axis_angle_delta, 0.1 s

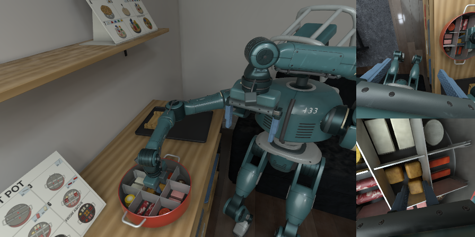R 507 -351 49, -22 -6 -97, -94 -26 23, 33. L 413 -52 403, 0 0 -100, 0 -100 0, 110. Base. Camera 878 92 725, -65 -56 -52, -62 78 -6

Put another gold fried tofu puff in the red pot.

right position: 0.0 0.0 0.0; gripper: 3.2
left position: 0.0 0.0 0.0
